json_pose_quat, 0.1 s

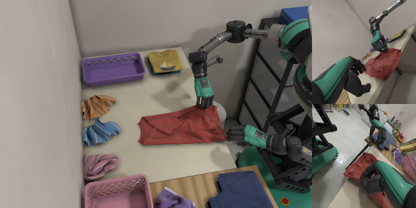R 509 -138 815, 0 -5 -100, -11 99 -5, 0, tips 16 45 121, 21 58 125, 4 56 124, -13 54 122, -28 56 110. L 457 92 829, 47 -40 -79, -60 50 -62, 40, tips 15 -20 124, 21 -74 125, 4 -75 125, -12 -75 121, -27 -77 110. Base. Camera 921 792 1772, -14 -71 -69, -98 19 0
{"right": {"position": [0.509, -0.138, 0.815], "rotation": [0.003, 0.056, -0.998, 0.026], "gripper": 0.000, "thumb": [0.016, 0.045, 0.121], "index": [0.021, 0.058, 0.125], "middle": [0.004, 0.056, 0.124], "ring": [-0.013, 0.054, 0.122], "little": [-0.028, 0.056, 0.110]}, "left": {"position": [0.457, 0.092, 0.829], "rotation": [0.138, -0.400, 0.856, -0.297], "gripper": 0.040, "thumb": [0.015, -0.020, 0.124], "index": [0.021, -0.074, 0.125], "middle": [0.004, -0.075, 0.125], "ring": [-0.012, -0.075, 0.121], "little": [-0.027, -0.077, 0.110]}, "base": [0.000, 0.000, 0.000]}

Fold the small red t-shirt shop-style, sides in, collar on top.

{"right": {"position": [0.510, -0.128, 0.818], "rotation": [0.002, 0.047, -0.998, 0.048], "thumb": [0.017, 0.053, 0.118], "index": [0.020, 0.050, 0.122], "middle": [0.004, 0.054, 0.123], "ring": [-0.013, 0.053, 0.122], "little": [-0.028, 0.055, 0.110]}, "left": {"thumb": [0.015, -0.019, 0.124]}}
